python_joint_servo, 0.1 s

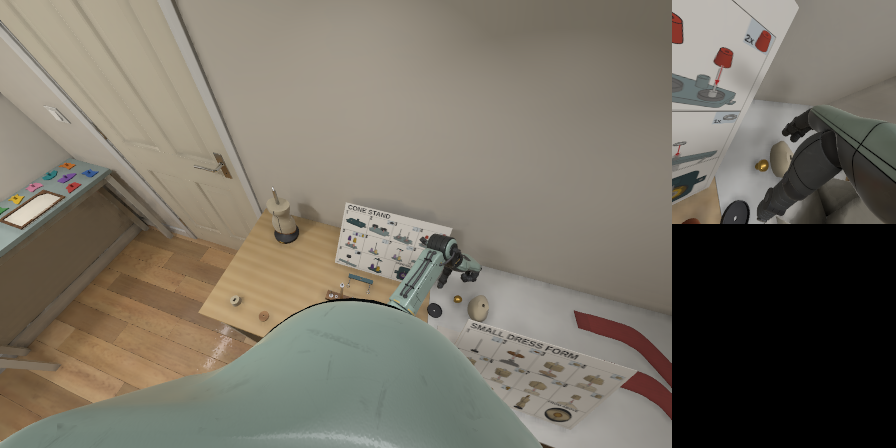R joints 28 16 84 -33 -77 27, 526 -364 145, -28 -15 -95, 49 -87 0, 111, tips 19 -9 149, 31 121 150, 8 121 150, -13 49 80. Torso joints 772. Base. Head 12 54. Camera 101 14 983, 57 12 -81, 20 -98 0
arm.servo_j([0.488, 0.280, 1.467, -0.583, -1.340, 0.477])
arm.gripper.move(0.111)
arm.move_thumb(0.019, -0.009, 0.149)
arm.move_index(0.031, 0.121, 0.150)
arm.move_middle(0.008, 0.121, 0.150)
arm.move_ring(-0.013, 0.049, 0.080)
torso.move(0.772)
base.move(0.000, 0.000, 0.000)
head.move(0.201, 0.948)

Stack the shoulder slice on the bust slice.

arm.servo_j([0.555, 0.360, 1.306, -0.619, -1.257, 0.454])
arm.move_thumb(0.020, -0.009, 0.149)
head.move(0.202, 0.948)
